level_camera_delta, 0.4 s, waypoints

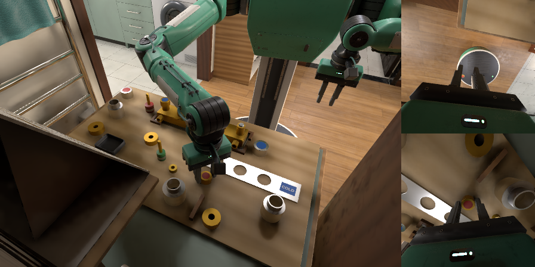R 19 527 378, 0 100 0, -91 0 -41, 36. L 400 442 609, 0 100 0, -90 0 43, 26. Camera 560, 1 70 72, 100 -1 0

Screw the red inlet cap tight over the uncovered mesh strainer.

R501497500500500500484 L500500500
